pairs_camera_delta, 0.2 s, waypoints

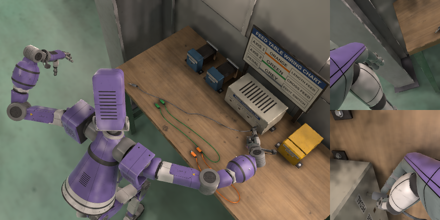R 481 113 1684, 6 -88 47, 5 48 88, 3, tips 15 34 124, 16 59 125, 7 45 63, -10 43 56. L -556 -235 1693, 0 50 86, -61 69 -39, 96, tips 15 12 123, 21 -106 124, 4 -106 125, -13 -107 122. Base. Camera 1565, -1 -50 -86

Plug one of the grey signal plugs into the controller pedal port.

R: position x=-3 y=+0 z=+0 grip=+2 thumb thumb_x=+0 thumb_y=-1 thumb_z=+0 index index_x=+0 index_y=+1 index_z=+0 middle middle_x=+0 middle_y=+0 middle_z=+0 ring ring_x=+0 ring_y=+0 ring_z=+0 | L: position x=+0 y=+0 z=+0 | base forward=+0 left=+0 turn_left=+0.0
